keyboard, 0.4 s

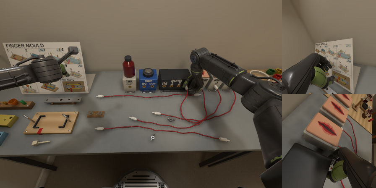R 286 528 493, -43 90 4, 89 43 -16, 25, tips 15 27 125, 21 67 125, 4 67 125, -13 67 121, -28 69 110. L -364 356 435, -7 89 45, 75 35 -56, 25, tips 15 -27 124, 21 -66 125, 4 -67 125, -12 -67 121, -27 -69 109. Base. Head 0 50. Camera 575, 0 77 64, 100 0 0

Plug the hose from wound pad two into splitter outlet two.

R> d9 r30 s12 i1 q1 l1 x1
